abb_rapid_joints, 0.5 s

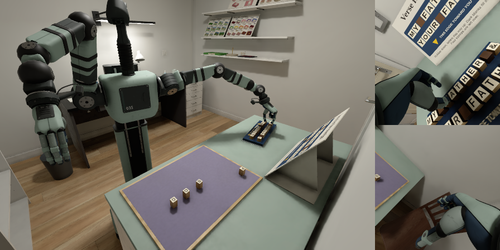R joints 165 -13 -38 114 -39 -18 -2, 483 -290 303, 0 0 -100, 100 0 0, 81, tips 13 -10 103, 18 89 104, 3 90 105, -11 90 102. L joints 139 66 -33 50 -19 -33 -40, 397 736 88, 0 0 -100, -95 -32 0, 16, tips 13 -19 104, 14 -59 105, 5 -36 57, -9 -35 51. Torso joints 691. Base. Camera 975 -213 561, -76 46 -45, 52 85 -1
T_ROB_R: MoveAbsJ [164.6,-13.2,-37.7,114.5,-38.9,-18.4,-2.3], vmax, fine, tool0;
T_ROB_R: g_MoveTo 80.6;
T_ROB_R: Set_thumb [12.5,-10.4,103.3];
T_ROB_R: Set_index [17.7,89.0,104.3];
T_ROB_R: Set_middle [3.3,89.6,105.3];
T_ROB_R: Set_ring [-10.5,89.9,102.2];
T_ROB_L: MoveAbsJ [138.9,65.9,-32.6,50.4,-18.9,-33.1,-39.6], vmax, fine, tool0;
T_ROB_L: g_MoveTo 15.6;
T_ROB_L: Set_thumb [13.1,-19.4,104.4];
T_ROB_L: Set_index [13.6,-58.8,105.4];
T_ROB_L: Set_middle [5.2,-36.4,56.9];
T_ROB_L: Set_ring [-8.5,-35.0,50.6];
Set_torso [691.0];
Set_base [0.0,0.0,0.0];

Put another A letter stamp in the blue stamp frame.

T_ROB_R: MoveAbsJ [164.5,-13.2,-37.6,114.5,-38.8,-18.3,-2.2], vmax, fine, tool0;
T_ROB_L: MoveAbsJ [160.1,57.2,-57.0,63.9,-24.7,-31.6,-36.7], vmax, fine, tool0;
T_ROB_L: g_MoveTo 27.8;
T_ROB_L: Set_thumb [12.5,-10.3,104.4];
T_ROB_L: Set_index [12.8,-68.2,105.4];
T_ROB_L: Set_middle [5.2,-36.4,61.9];
T_ROB_L: Set_ring [-8.5,-33.9,55.6];
Set_torso [691.9];
